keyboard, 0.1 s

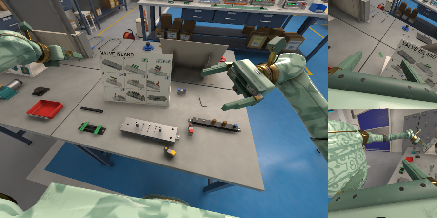R 137 220 245, -96 7 -27, -28 -12 95, 110. L -444 297 536, -2 59 81, 100 -6 7, 110. Base. Camera 601, 0 78 62, 100 0 0

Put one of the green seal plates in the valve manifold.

L> a7 f7 s8 k3 q1 j1
